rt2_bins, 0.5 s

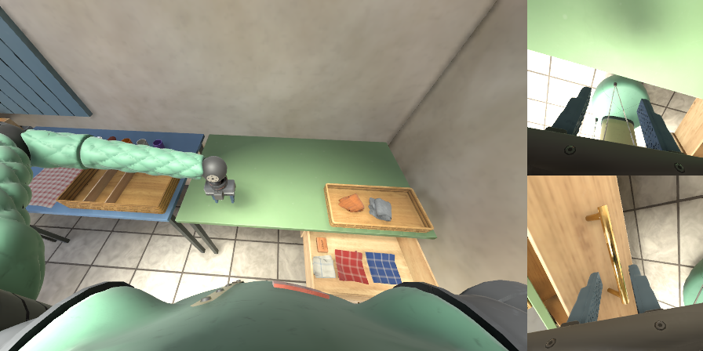R 101 -473 721, 71 -4 -71, -70 4 -71, 34. L 511 170 1002, 0 0 -100, -1 -100 0, 58. Base. Head 0 52. Camera 129 3 1667, 61 0 -79, 0 -100 0

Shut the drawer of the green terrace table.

0 143 124 113 128 128 128 176 128 128 128 128 128 128 120 128 128 128 128 128
